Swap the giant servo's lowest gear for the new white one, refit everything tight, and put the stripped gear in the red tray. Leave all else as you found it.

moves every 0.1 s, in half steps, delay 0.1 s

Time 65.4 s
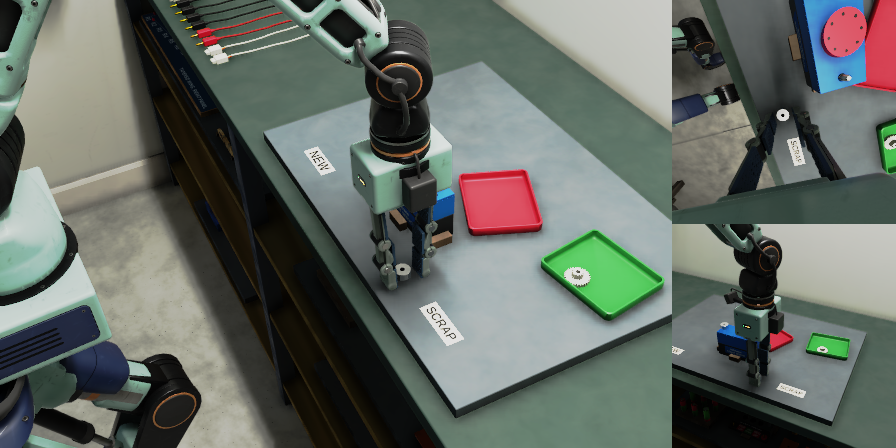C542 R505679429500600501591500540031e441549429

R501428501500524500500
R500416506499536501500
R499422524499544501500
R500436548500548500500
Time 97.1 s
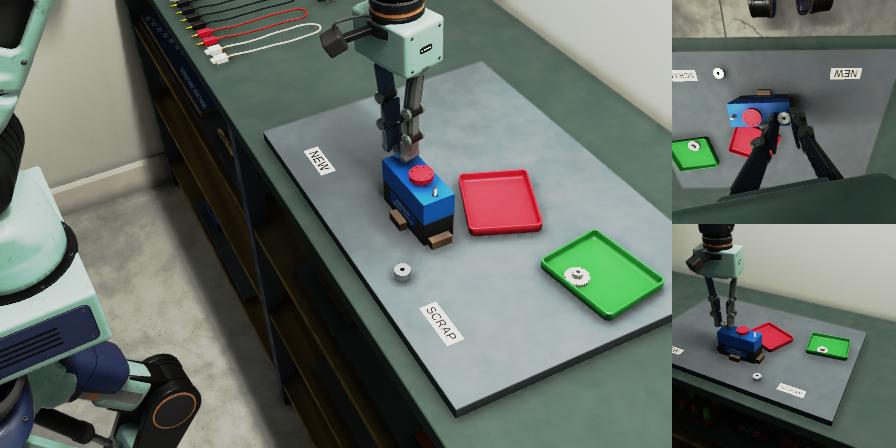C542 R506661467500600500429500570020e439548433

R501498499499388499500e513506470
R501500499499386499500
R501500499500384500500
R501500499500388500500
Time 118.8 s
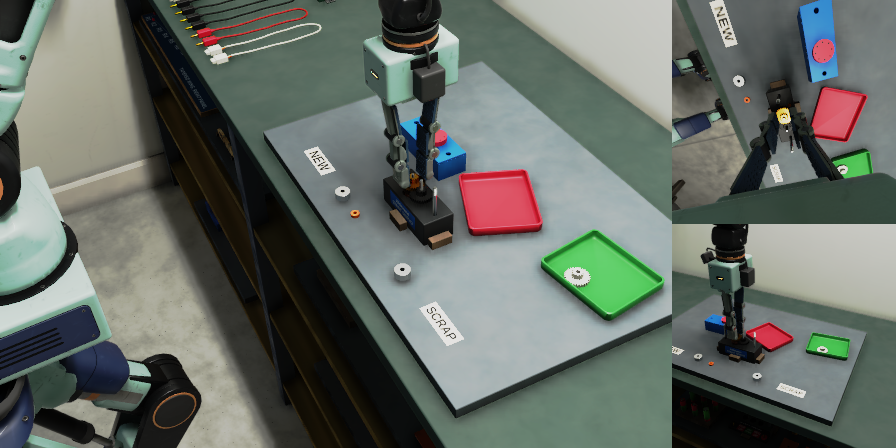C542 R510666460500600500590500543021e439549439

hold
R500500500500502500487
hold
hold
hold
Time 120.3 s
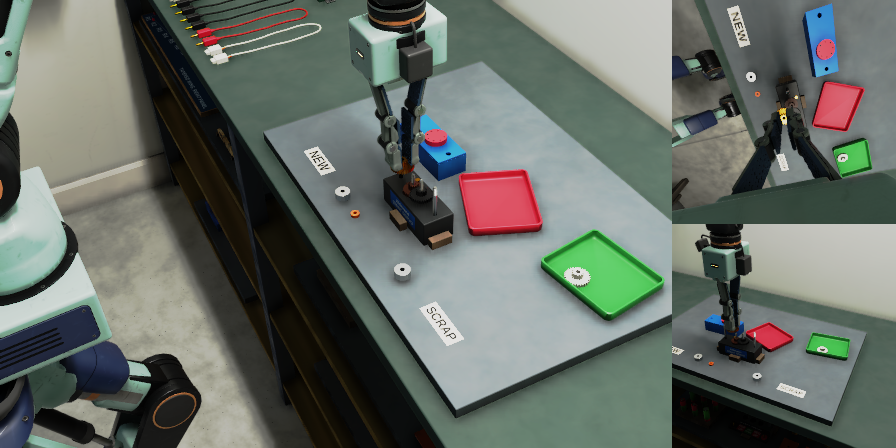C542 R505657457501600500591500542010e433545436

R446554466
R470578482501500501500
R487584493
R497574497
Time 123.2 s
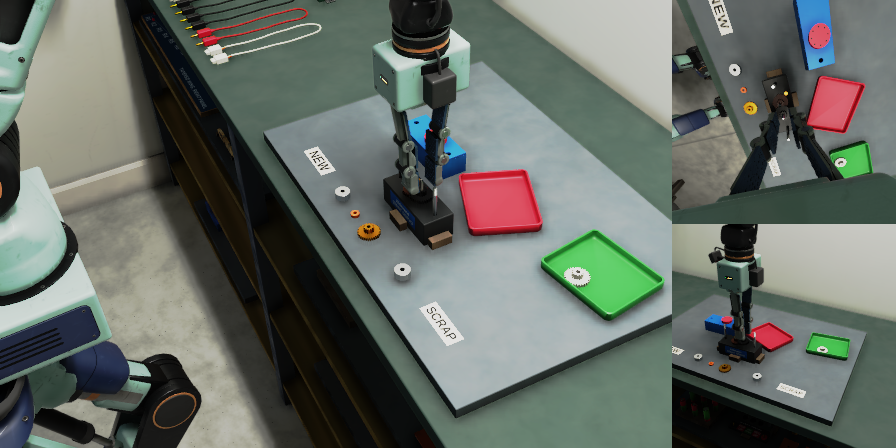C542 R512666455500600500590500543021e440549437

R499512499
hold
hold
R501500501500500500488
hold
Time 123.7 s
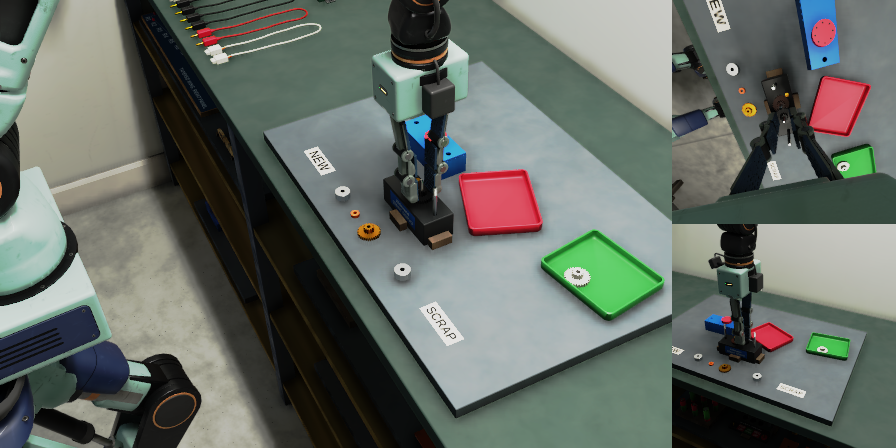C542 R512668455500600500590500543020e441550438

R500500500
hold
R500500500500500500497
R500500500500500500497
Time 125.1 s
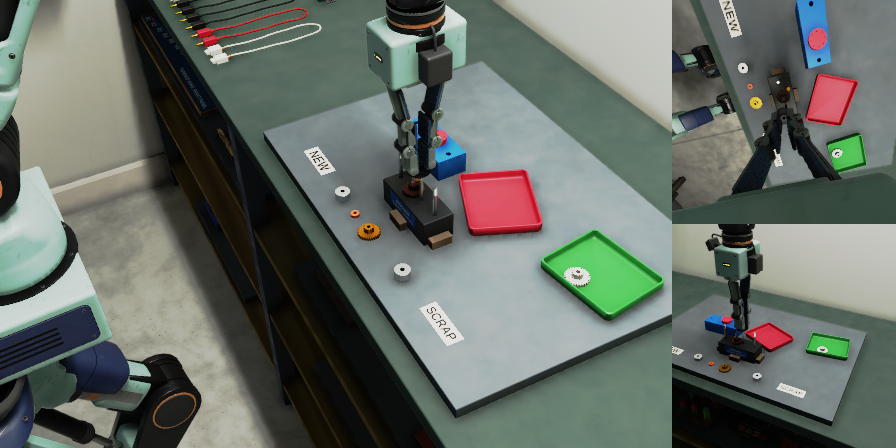C542 R510656453500600500590500543010e434546436

R446524438
R460556455
R479580476e525512491
R493582493
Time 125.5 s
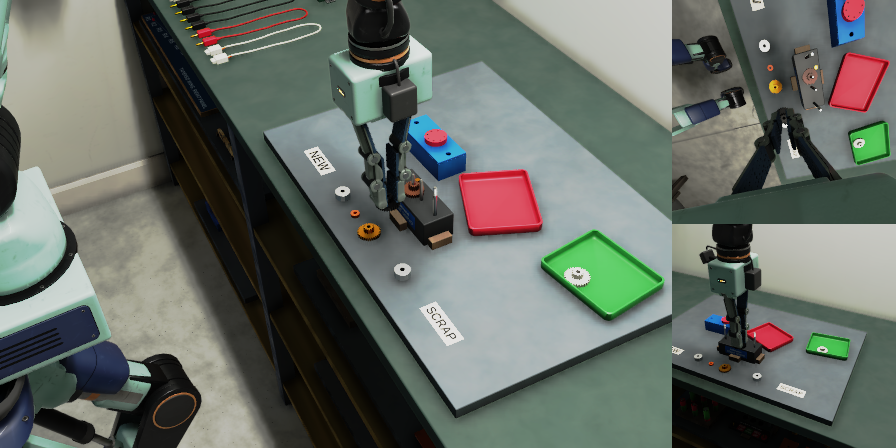C542 R500661442501600500590499543010e428542431

R497570497
R500546500
R500528500500500500510
R501510501
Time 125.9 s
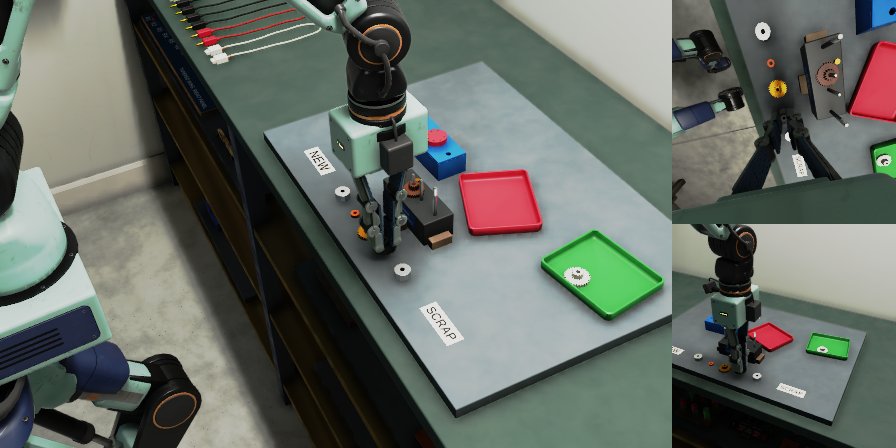C542 R499676441500600500590500543010e436546432

hold
hold
hold
hold
R500478500
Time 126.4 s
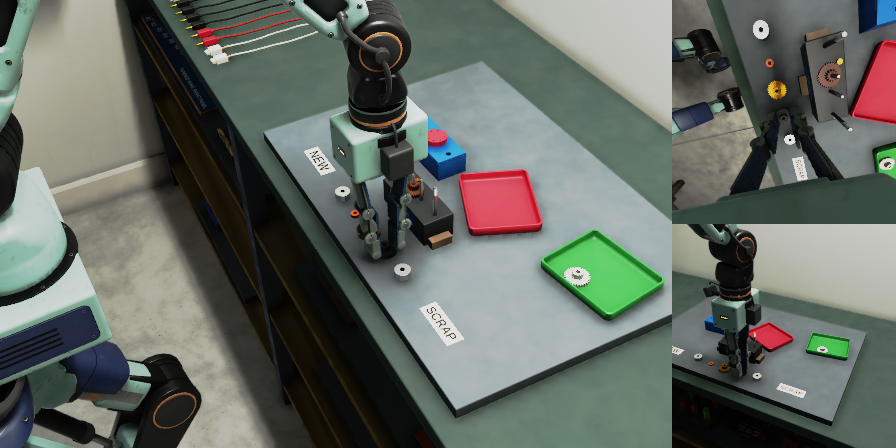C542 R499678441500600500590500543021e437547432

R500450500
R503424506
R509416514
R523430540
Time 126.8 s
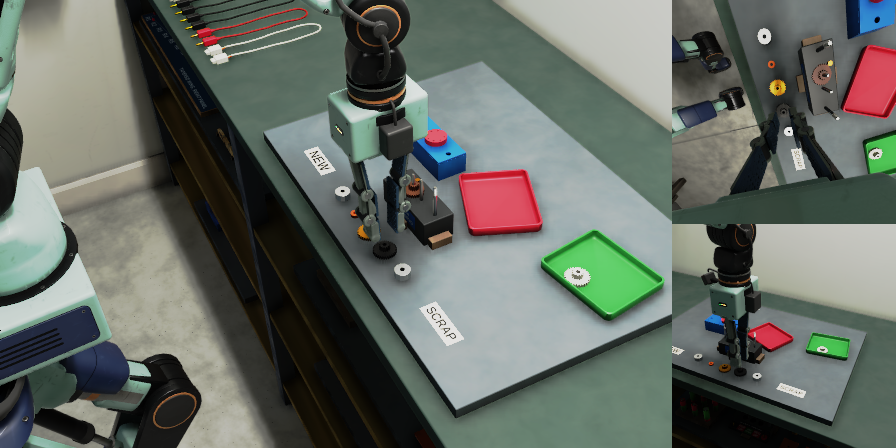C542 R500668441500600500590500543021e431544431

R534458565
R543488579
R541508575
R527524549
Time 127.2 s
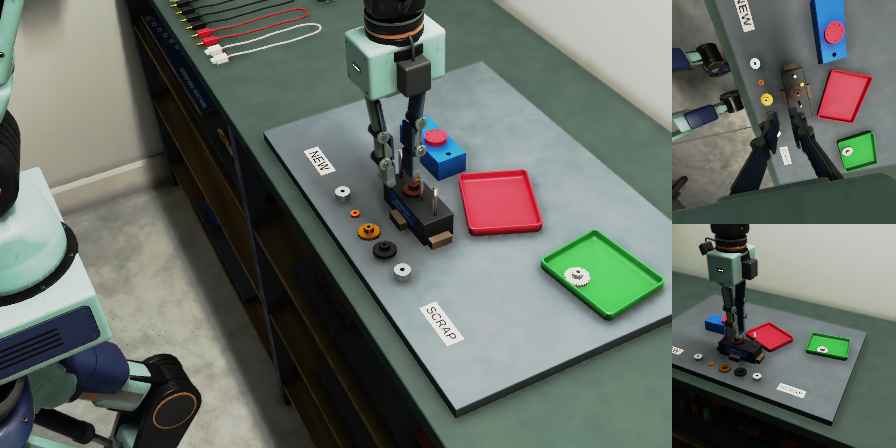C542 R506658453500600500590500543021e432545435

R513532524501502499500
R503522506
hold
hold
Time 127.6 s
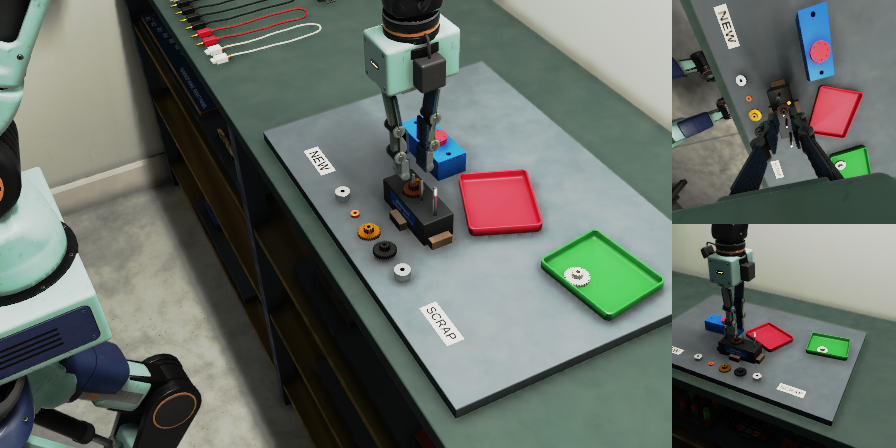C542 R510663460500600500591500542021e438548438

hold
R501516499
R501532499
R500534500
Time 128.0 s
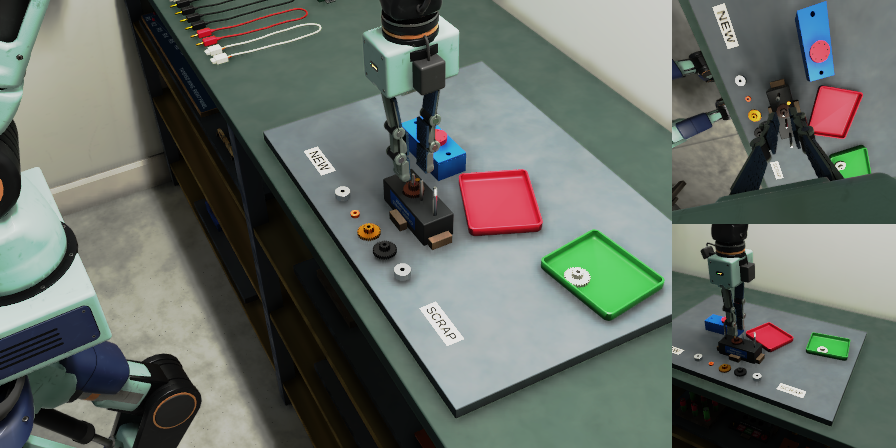C542 R510664460500600500591500542021e438549438

R500522500
R500512500
hold
hold
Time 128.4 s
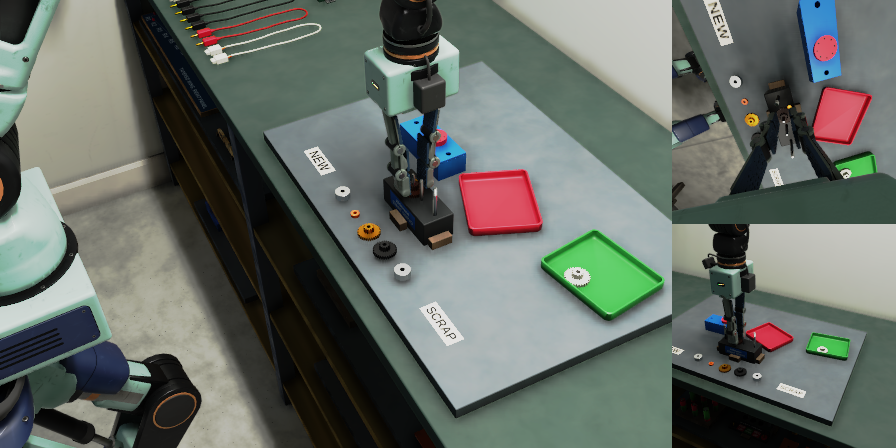C542 R510669460500600500591500542021e440550439

R500498500500500500488
R500500500
hold
R500500500500500500496
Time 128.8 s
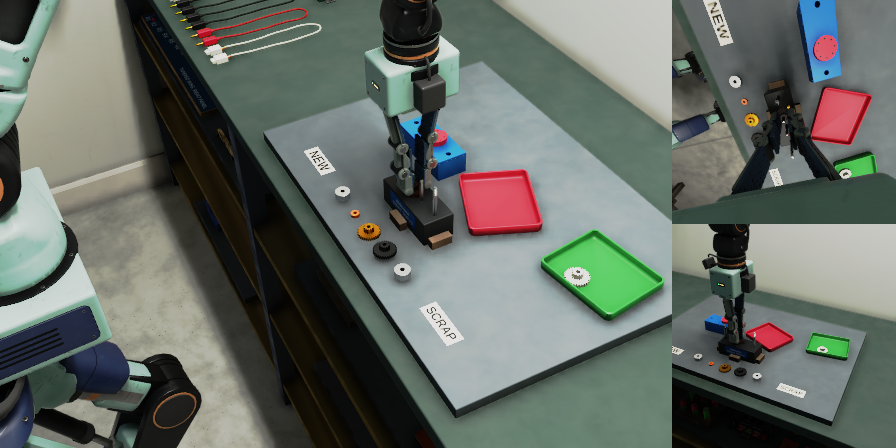C542 R510669460500600500591500542011e440550439

hold
hold
R500480500
R500458500
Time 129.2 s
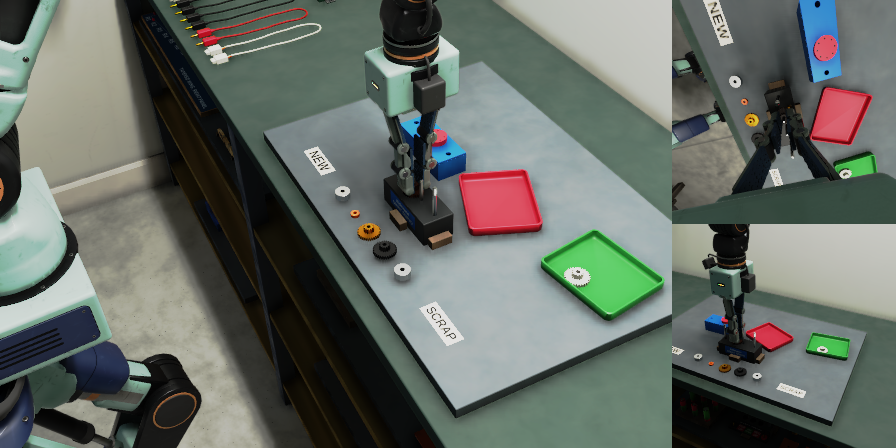C542 R510669460500600500591500542010e440550439

R506444500
R517444497
R547460496
R576482494
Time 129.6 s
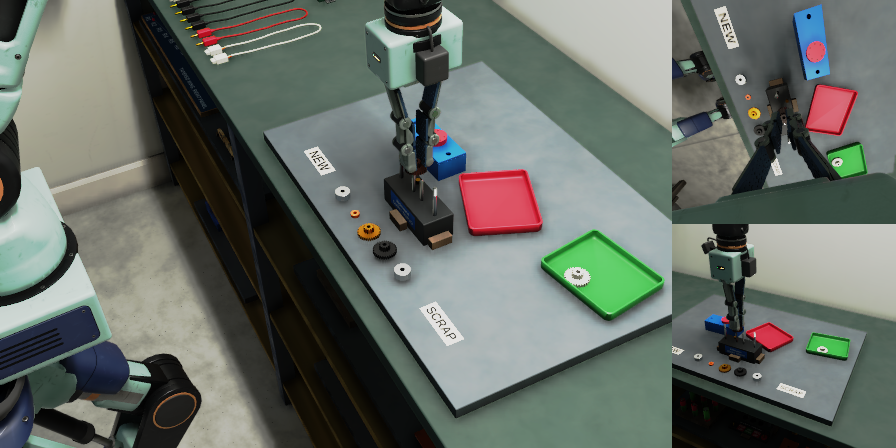C542 R512659460500600500591500542010e437548438

R595506493
R595520493
R568550494
R541578496e549546498
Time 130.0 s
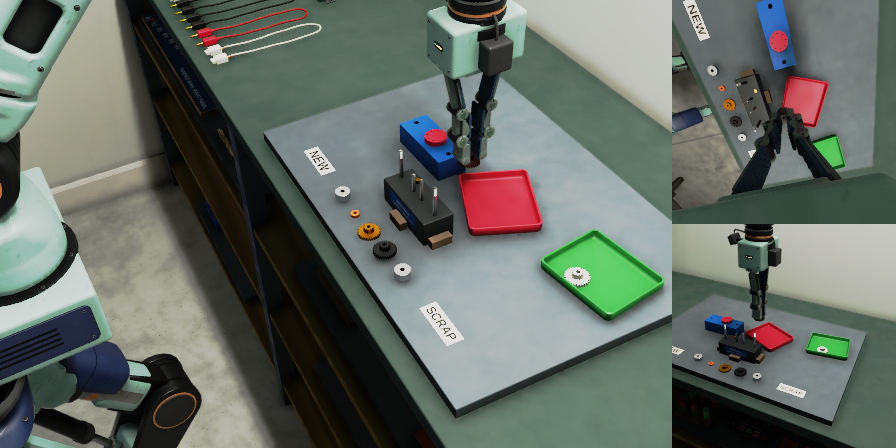C542 R530658458499600500591501542010e450558439

R518582499
R506570500
R499548501
R499528501501500499510
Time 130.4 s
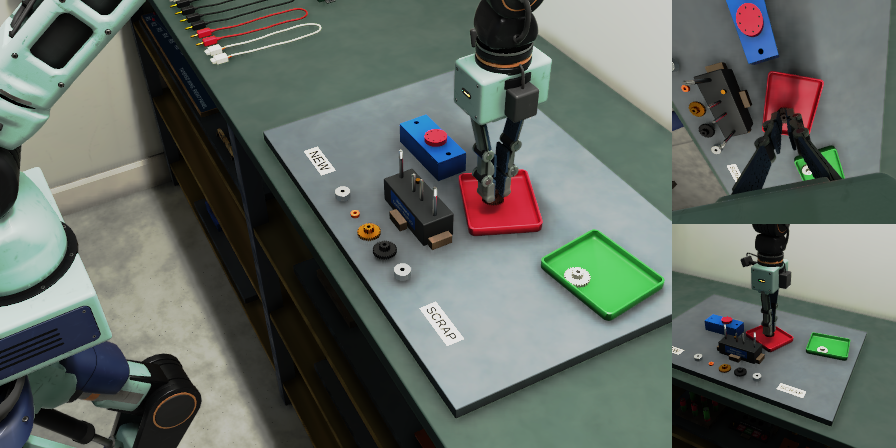C542 R536674457500600500591500542010e459566440

R500512500
hold
hold
hold
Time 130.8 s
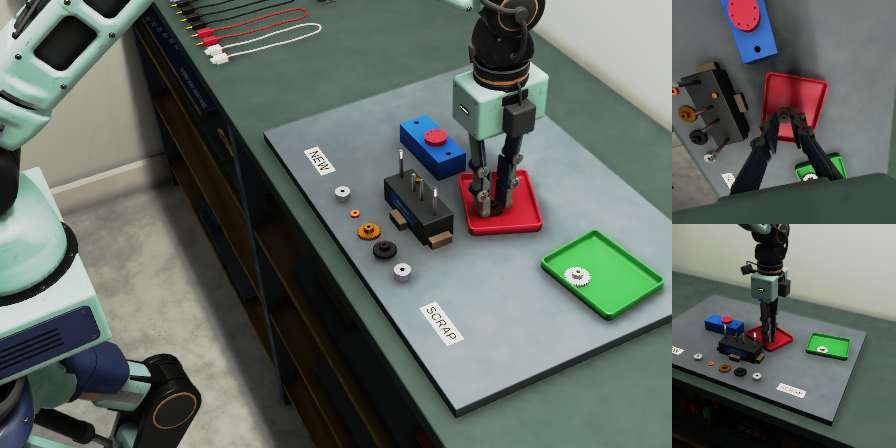C542 R536678457500600500591500542020e460567440

hold
R500476500500490500500
R500450500500478500500
R503424494500454500500
R510414484499434501500
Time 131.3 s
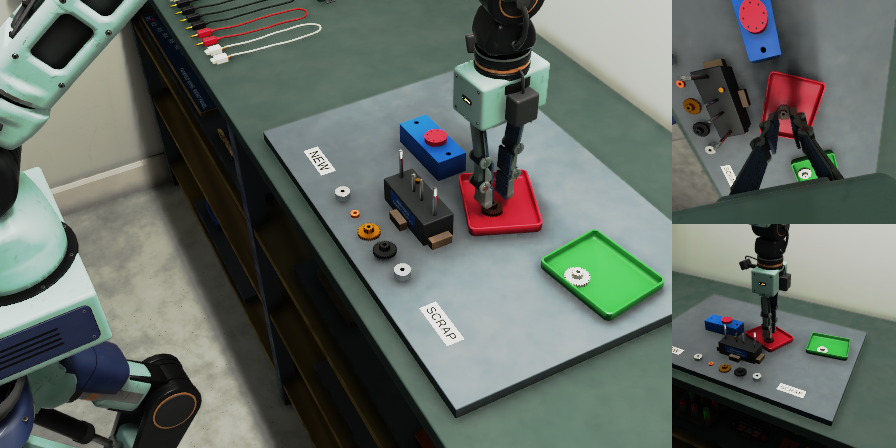C542 R536672457501600501587499550020e458565439

R525428458499422501500
R541458433500420500500
R549486416500424500500
R555498411500428500500
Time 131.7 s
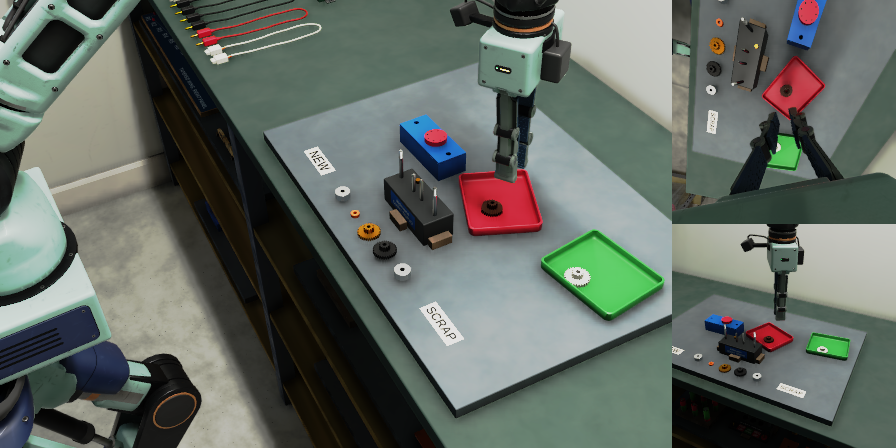C542 R541658449500600500548500588020e458564432

R555506411500426500500
R552516414500424500500
R541540431499420499500
R527564459499424499500
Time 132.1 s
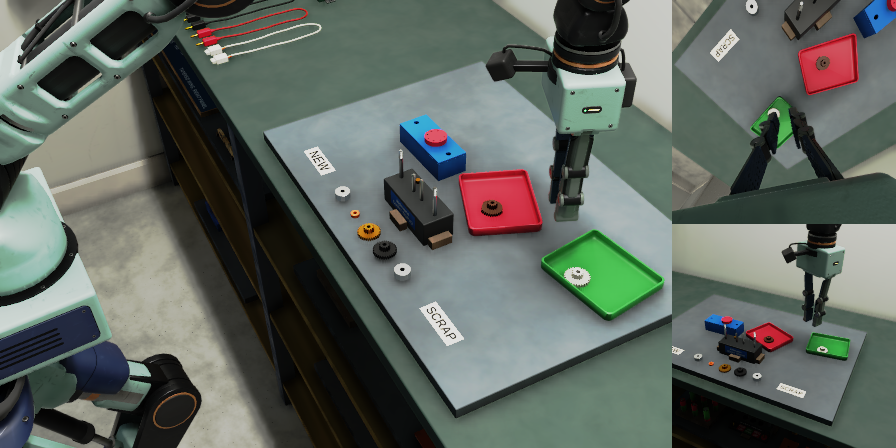C542 R553659430499600501493499600020e467574421

R514564483499442499500
R504550493499464499500
R499526501499482499500
hold
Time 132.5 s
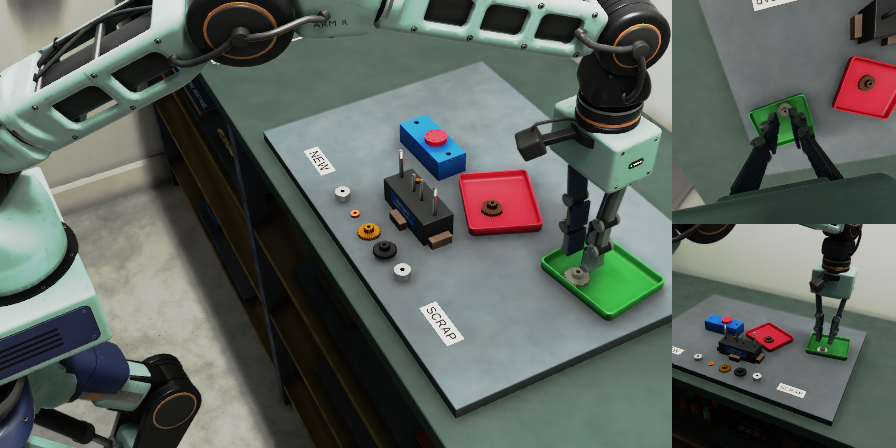C542 R556671424499600500452500588020e471582417

hold
R500500500
R500502500
R499512501
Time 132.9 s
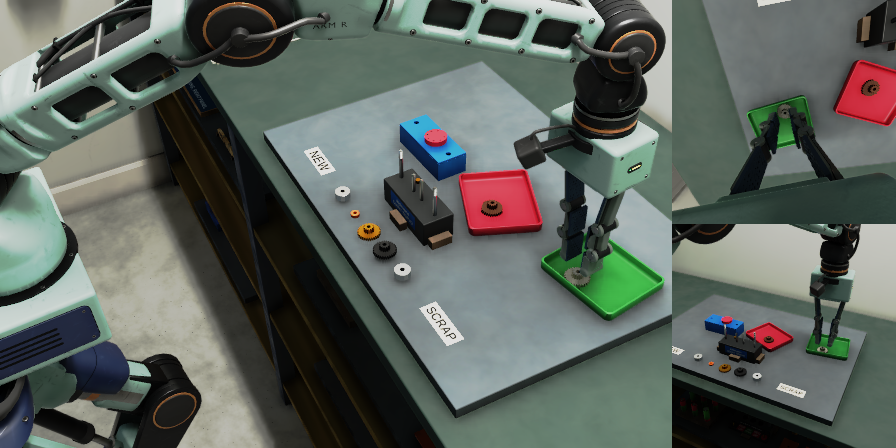C542 R556672424500600500449500586020e471582417

R499524504
R500528503
R501522501
hold
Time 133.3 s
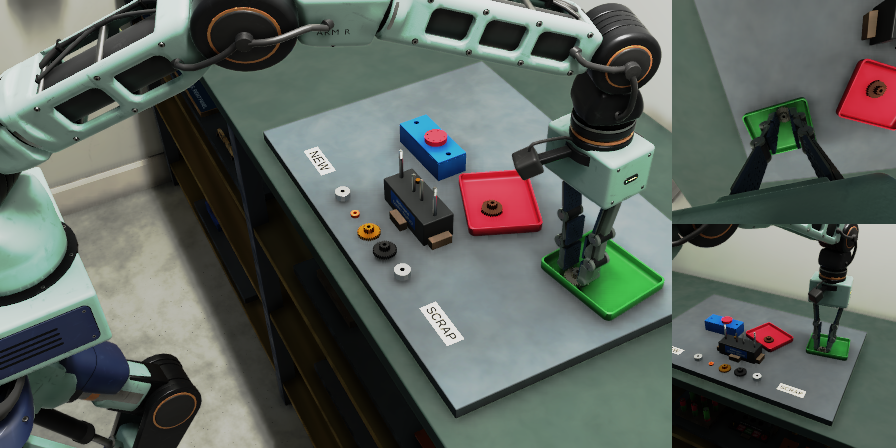C542 R556677425500600500449500586020e472583417

R500502500
R500498500501500499488
R500500500
hold
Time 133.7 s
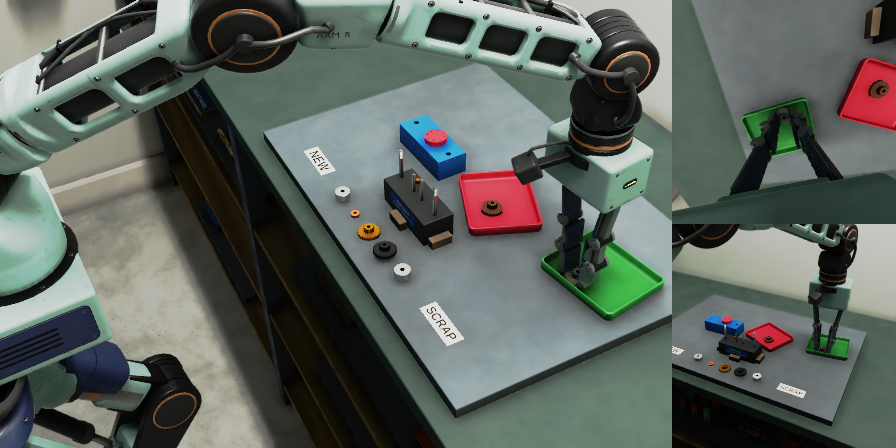C542 R556678425500600500449500586017e472583417

hold
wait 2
R500500500500500500497
R500500500500500500497
R500500500500500500497
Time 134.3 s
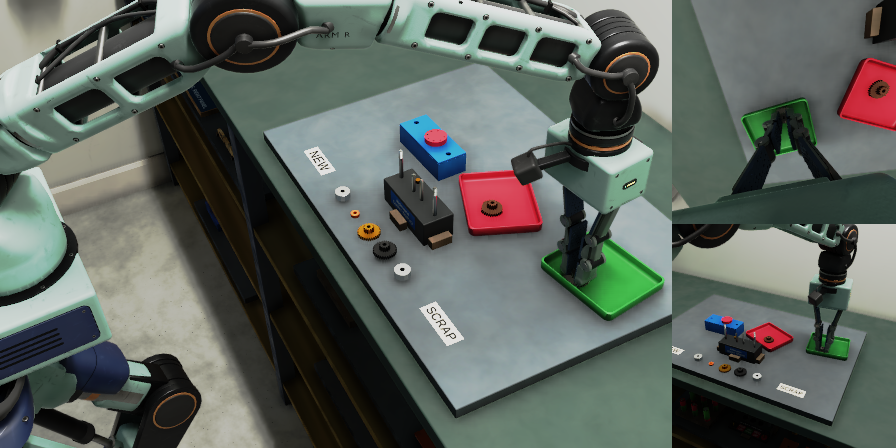C542 R556678425500600500449500586010e472583416

hold
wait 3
R500478500500502500500
R500454500500510500500
R496426501500532500500
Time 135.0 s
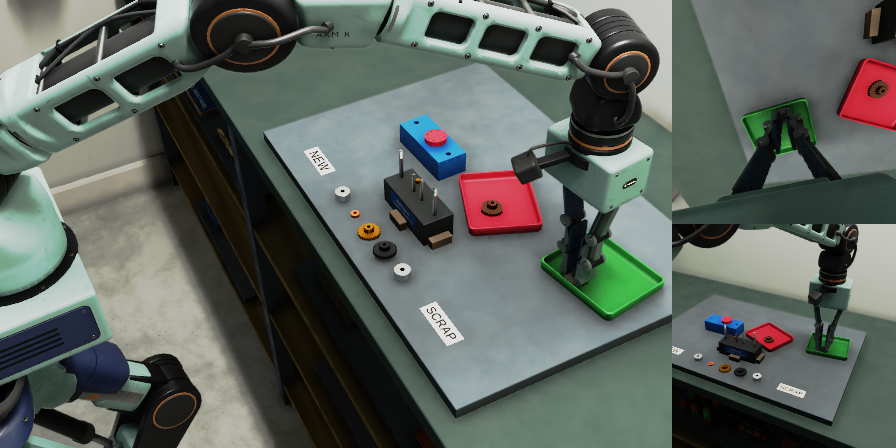C542 R556676425500600500450500587010e472582417

R490412507500554503500
R470422524501568501500e469450514
R445448541500572500500e453430519
R427472557500572500500e444424528
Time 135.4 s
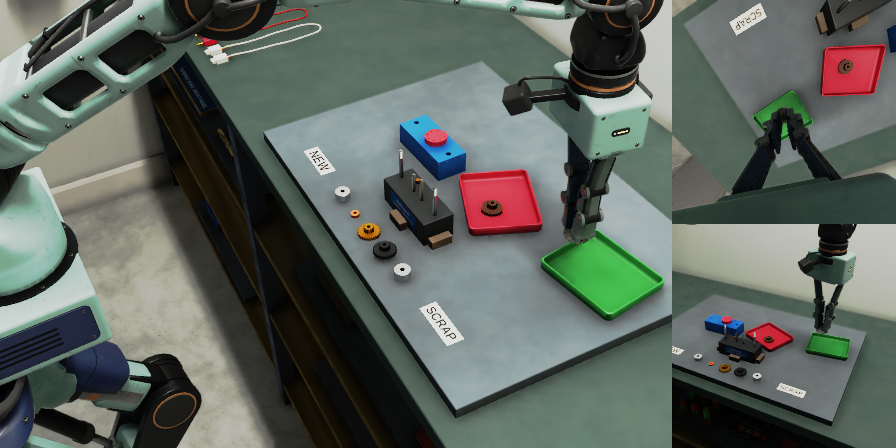C542 R553660427500600500484500599010e467574419

R417492567500568503500
R411500567500568503500
R411500567501568501500
R411498567500568500500
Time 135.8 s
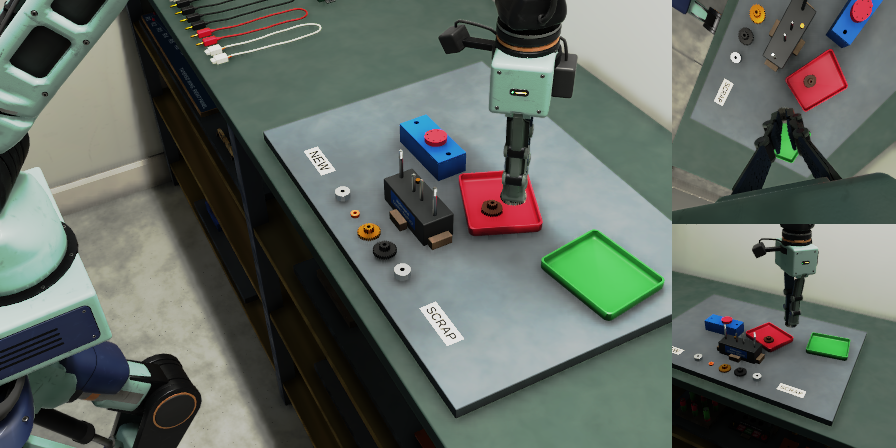C542 R536656440500600500536500593010e453559426

R414500567500566503500
R417502564500564503500
R429508554500560503500
R452520537501548501500
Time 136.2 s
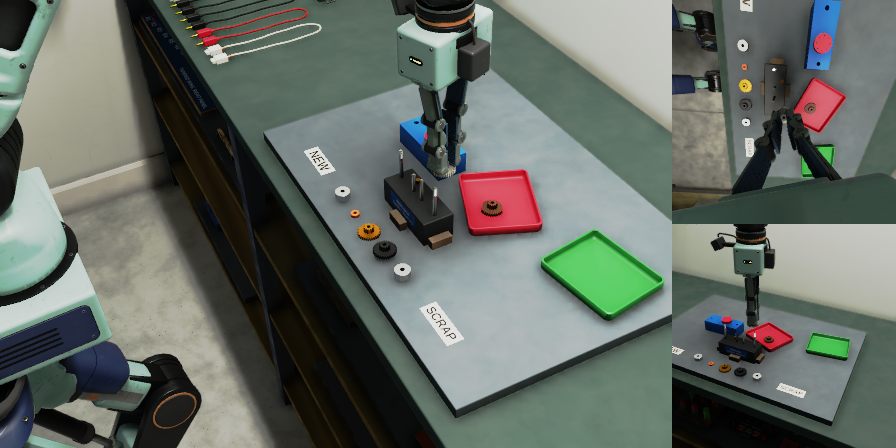C542 R517656455500600500576500565010e440549434

R477528517501534501500
R492522506501518501500
hold
R500500500500500500500
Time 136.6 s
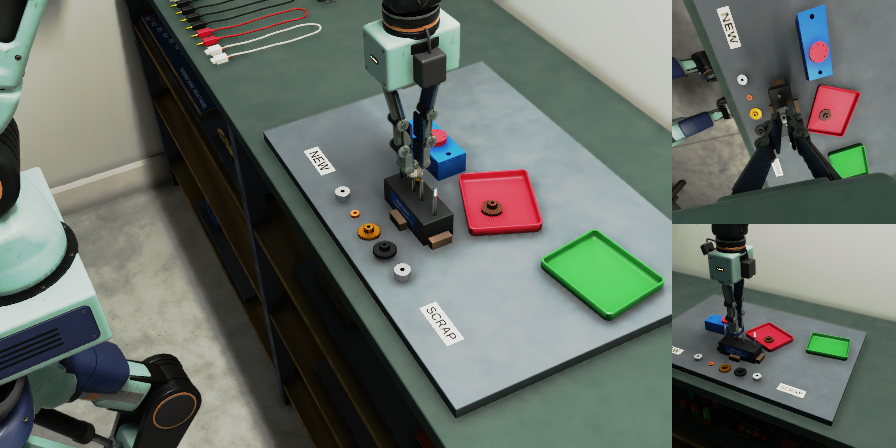C542 R510661460500600500591500543010e437548437

hold
hold
R501502499
R501504499
R501508499
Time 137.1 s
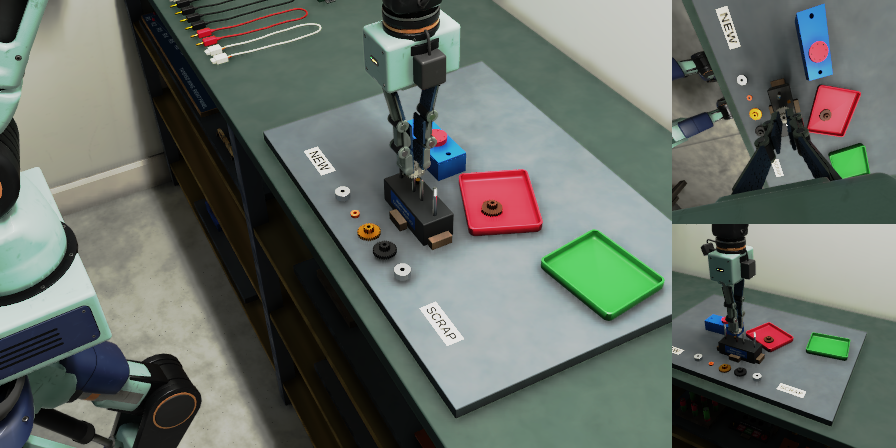C542 R510661460500600500591500542010e437548437

R500510500
R500510500
R500510500
R500510500
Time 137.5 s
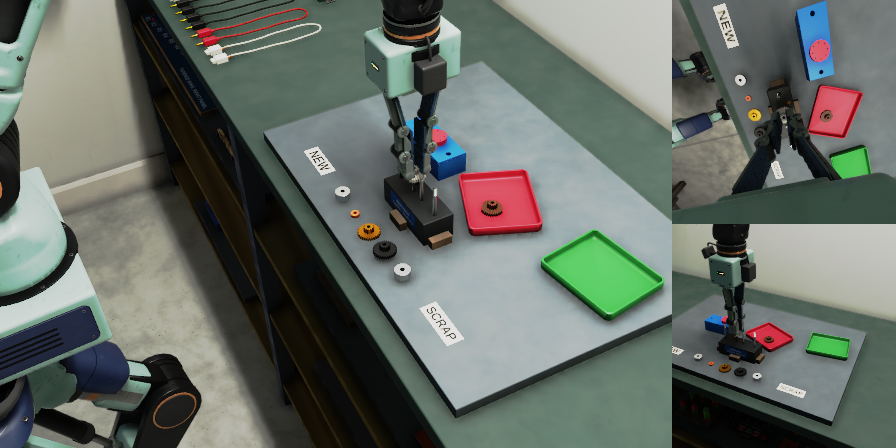C542 R510663460500600500591500542010e438548437

R500510500
R500510500
R500510500
R500510500
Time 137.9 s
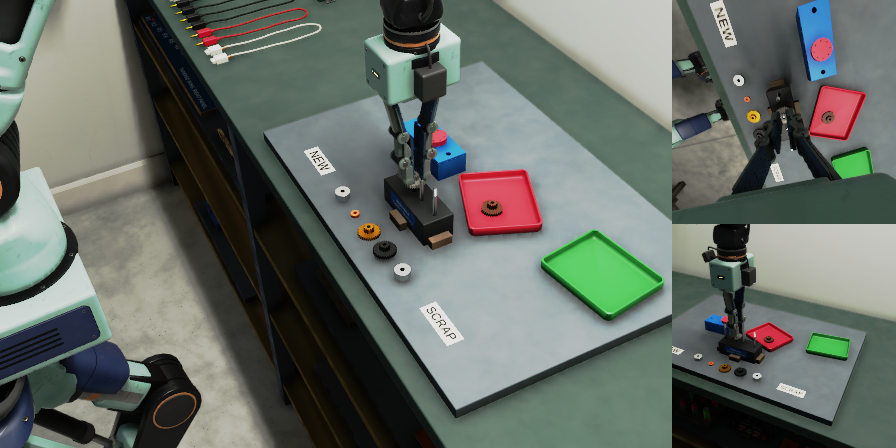C542 R510666460500600500591500542010e439549438

R500510500
R500510500
R500510500
R500510500
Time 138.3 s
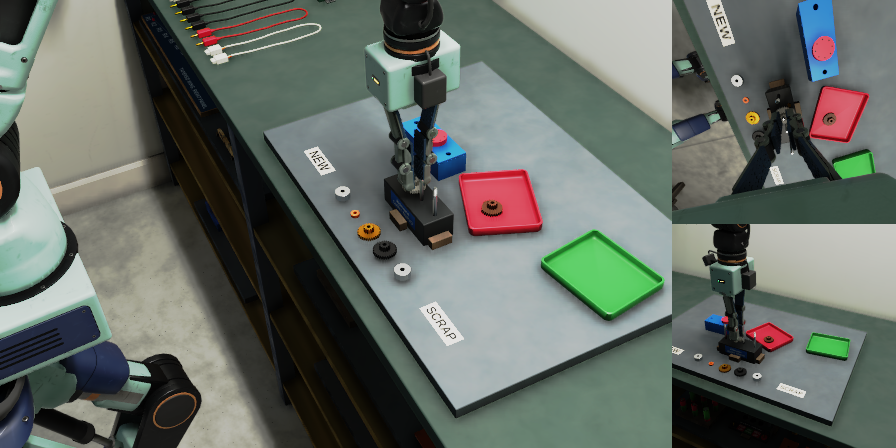C542 R510668459500600500591500543010e440550438

R500510500
R500510500
R500508500
R500506500
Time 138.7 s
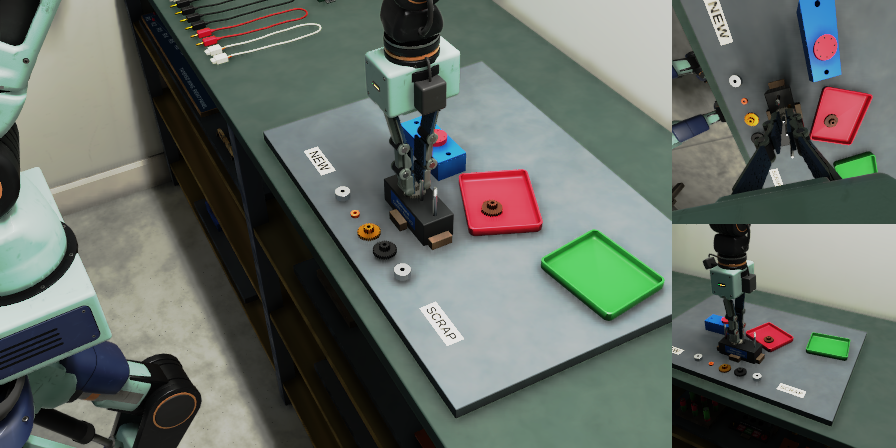C542 R510669459500600500591500543010e441550438

R500500500
hold
hold
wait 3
R500500500500500500509
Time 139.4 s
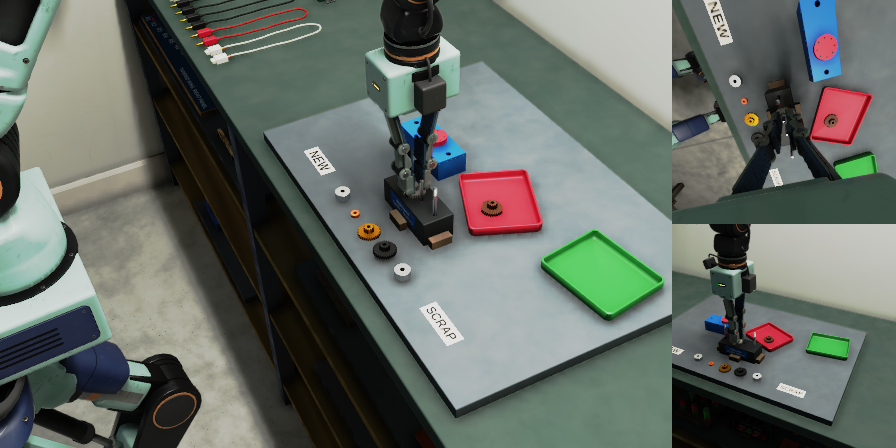C542 R510669459500600500591500543010e441550438

hold
hold
hold
hold
R500488500
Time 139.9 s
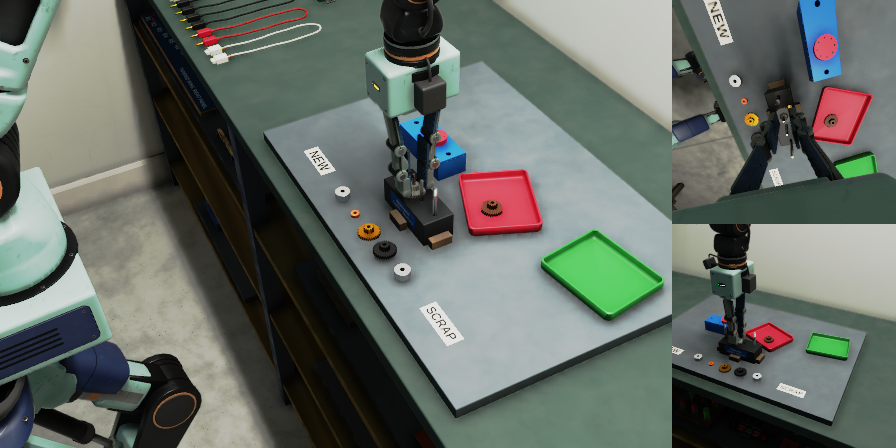C542 R510669459500600500591500543020e441550438

R499466499
R491450486
R480444466
R469460441499502501500
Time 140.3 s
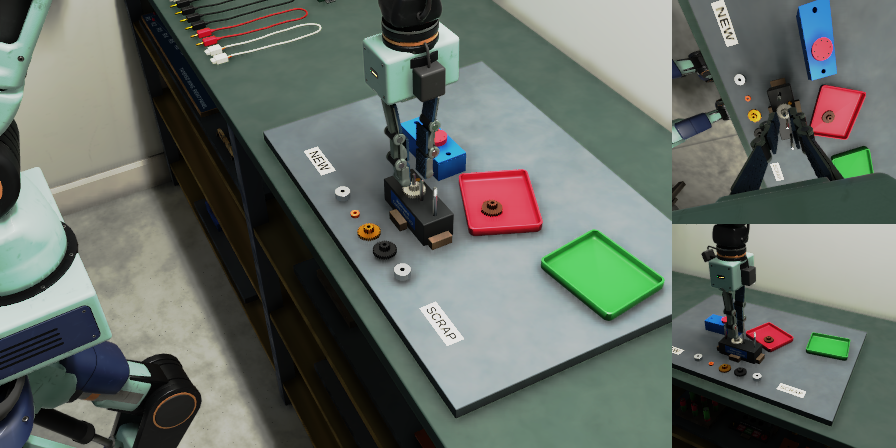C542 R510663458500600500590500543019e437548437

R457488424
R460524429
R470556445
R484566470
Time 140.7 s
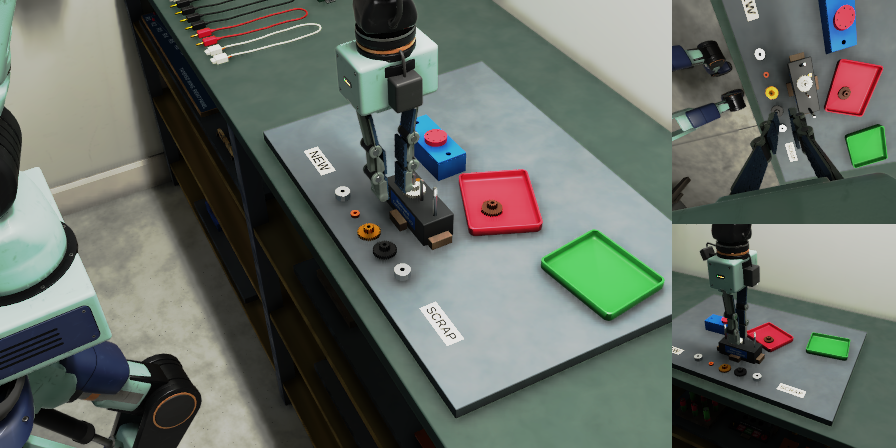C542 R501660444500600500591500542019e429543431

R494556492
R499534499
hold
hold
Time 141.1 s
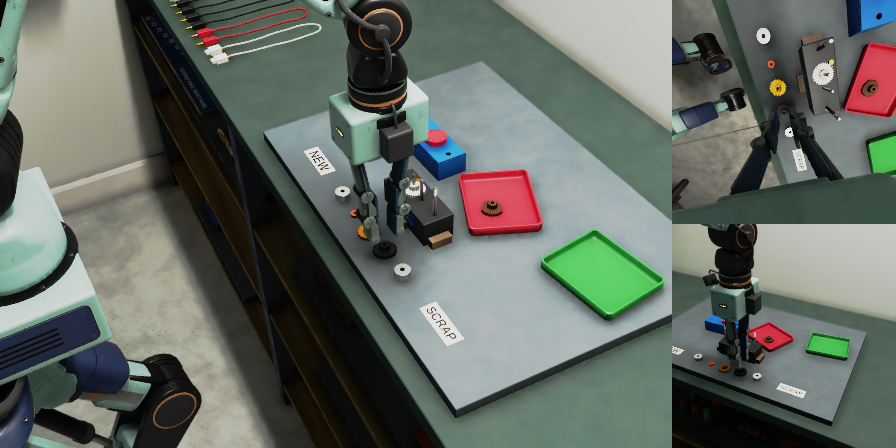C542 R499672441499600500591501542019e433545431

R500502500
R500514500
R500524500
R501524501
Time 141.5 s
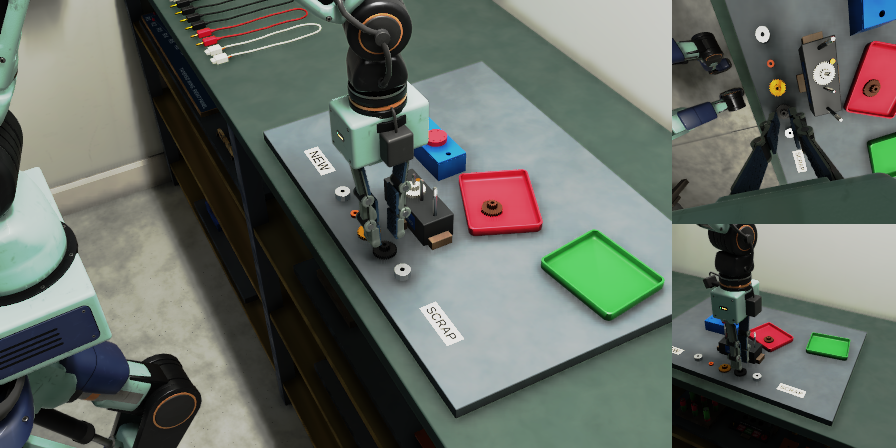C542 R499673440499600500591501542020e434545431

R500520500
R500512500
hold
hold
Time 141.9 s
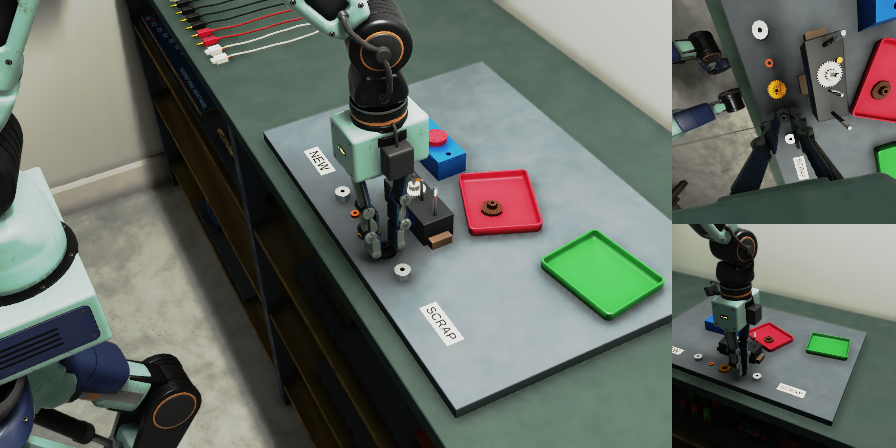C542 R499677441499600500591501542019e437547432

R500500500501500499489
R500500500
R500500500500500500500
hold
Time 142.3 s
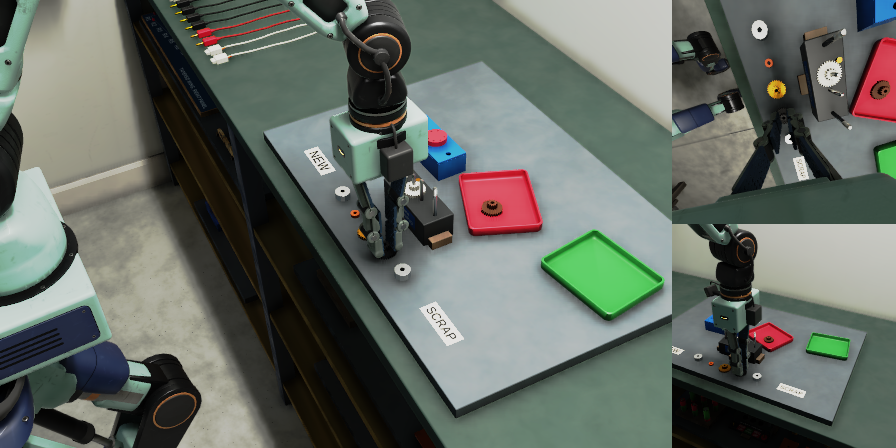C542 R499677441500600500591500542011e437547432

R500500500
hold
R500500500500500500497
R500500500500500500497
R500500500500500500497
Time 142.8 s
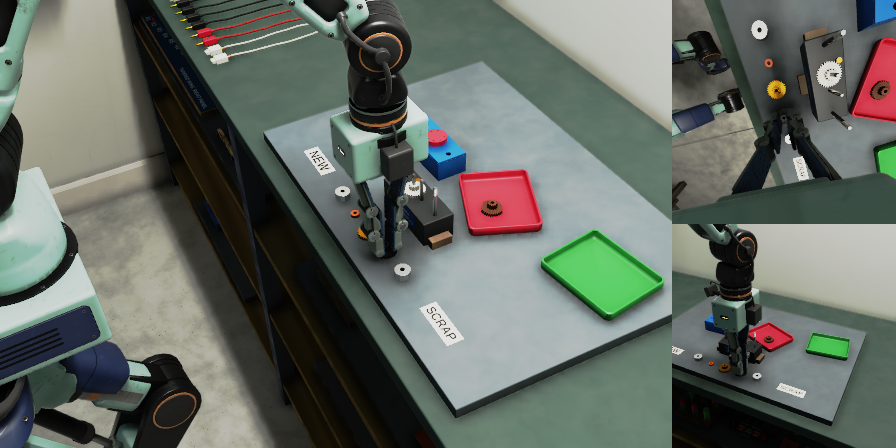C542 R499677441500600500591500542010e437547432

R500500500500500500497
R500500500500500500497
R500500500500500500497
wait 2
R500476500
R500450500
R501426501
R506412508
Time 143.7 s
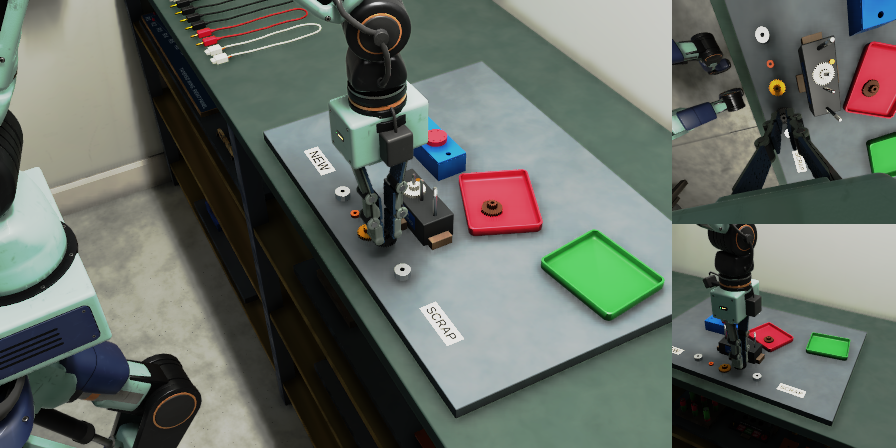C542 R499670441500600500591500542010e434545431

R523420525
R538446544
R550474558
R554494562
